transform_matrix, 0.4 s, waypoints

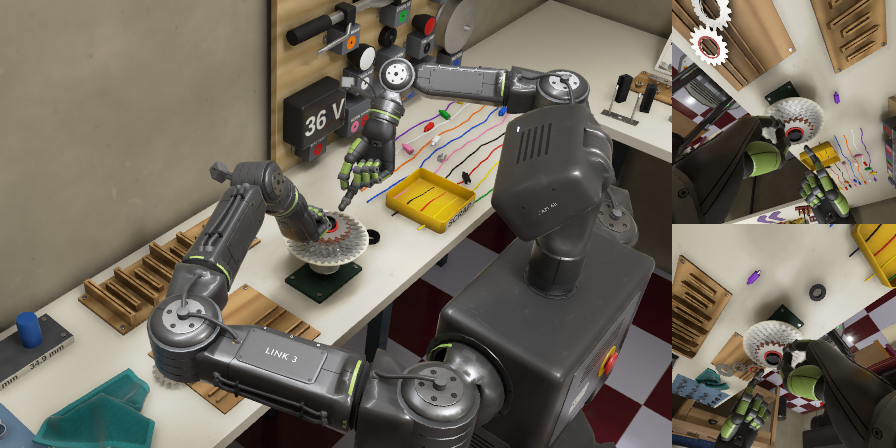R 490 -175 206, -11 97 -20, -11 -21 -97, 0, tips 33 78 95, 29 110 122, 5 41 64, -10 37 59, -22 37 54. L 483 -99 205, 6 -98 -21, 13 -20 97, 0, tips 33 -78 94, 28 -110 122, 5 -40 64, -10 -38 59, -22 -38 55. Base. Camera -211 768 1067, 47 -62 -63, -77 -64 5
right matrix: 0.988 -0.113 -0.109 0.490 0.083 -0.212 0.974 -0.175 -0.133 -0.971 -0.200 0.206; gripper: 0.000; thumb: 0.033 0.078 0.095; index: 0.029 0.110 0.122; middle: 0.005 0.041 0.064; ring: -0.010 0.037 0.059; little: -0.022 0.037 0.054
left matrix: 0.990 0.129 0.064 0.483 0.089 -0.196 -0.977 -0.099 -0.113 0.972 -0.205 0.205; gripper: 0.000; thumb: 0.033 -0.078 0.094; index: 0.028 -0.110 0.122; middle: 0.005 -0.040 0.064; ring: -0.010 -0.038 0.059; little: -0.022 -0.038 0.055
base: 0.000 0.000 0.000

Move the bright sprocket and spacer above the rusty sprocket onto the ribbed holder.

right matrix: 0.988 -0.112 -0.109 0.491 0.083 -0.212 0.974 -0.174 -0.133 -0.971 -0.200 0.199; thumb: 0.033 0.078 0.094; index: 0.029 0.109 0.121; middle: 0.005 0.040 0.064; ring: -0.010 0.037 0.060; little: -0.022 0.038 0.054
left matrix: 0.990 0.129 0.064 0.483 0.089 -0.197 -0.976 -0.100 -0.113 0.972 -0.206 0.199; thumb: 0.033 -0.078 0.095; index: 0.028 -0.109 0.122; middle: 0.005 -0.041 0.064
